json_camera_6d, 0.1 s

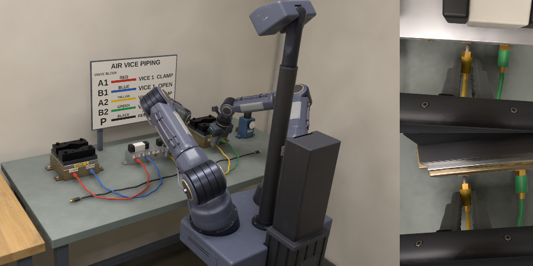R 70 50 2091, -27 75 61, 81 -17 57, 12. L -136 93 1945, -26 75 61, 82 -16 55, 12. Base. Camera 861, 7 -92 -38
{"right": {"position": [0.070, 0.050, 2.091], "rotation": [-0.525, -0.644, 0.557, 0.807, -0.168, 0.566], "gripper": 0.012}, "left": {"position": [-0.136, 0.093, 1.945], "rotation": [-0.514, -0.637, 0.574, 0.818, -0.164, 0.551], "gripper": 0.012}, "base": [0.000, 0.000, 0.000]}

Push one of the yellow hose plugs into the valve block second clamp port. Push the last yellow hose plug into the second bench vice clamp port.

{"right": {"position": [0.066, 0.048, 2.096], "rotation": [-0.525, -0.644, 0.557, 0.807, -0.168, 0.566], "gripper": 0.001}, "left": {"position": [-0.140, 0.090, 1.950], "rotation": [-0.515, -0.637, 0.574, 0.818, -0.165, 0.551], "gripper": 0.000}, "base": [0.000, 0.000, 0.000]}
